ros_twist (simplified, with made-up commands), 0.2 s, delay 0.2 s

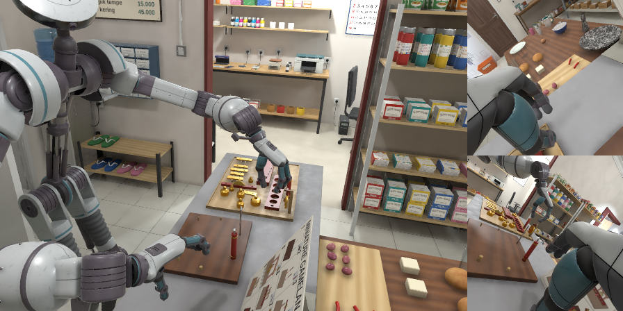R 620 -355 995, 22 43 -87, 37 79 49, 119, tips 21 -14 152, 30 130 154, 6 130 154. L 760 109 1025, 1 -5 -100, -99 16 -2, 30, tips 21 -33 153, 34 -83 155, 9 -83 154. Base. Camera 909 -969 1620, -24 88 -41, 96 28 4

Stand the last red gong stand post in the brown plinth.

right_twist: {linear: {x: 0.000, y: 0.000, z: 0.000}, angular: {x: 0.00, y: 0.00, z: 0.00}}
right_gripper: {position: 0.119}
right_thumb: {thumb_x: 0.000, thumb_y: 0.000, thumb_z: 0.000}
right_index: {index_x: 0.000, index_y: 0.000, index_z: 0.000}
right_middle: {middle_x: 0.000, middle_y: 0.000, middle_z: 0.000}
left_twist: {linear: {x: 0.059, y: 0.233, z: -0.023}, angular: {x: 0.04, y: -0.01, z: 0.18}}
left_gripper: {position: 0.030}
left_thumb: {thumb_x: 0.000, thumb_y: 0.000, thumb_z: 0.000}
left_index: {index_x: 0.000, index_y: 0.000, index_z: 0.000}
left_middle: {middle_x: 0.000, middle_y: 0.000, middle_z: 0.000}
cmd_vel: {linear: {x: 0.000, y: 0.000}, angular: {z: 0.00}}
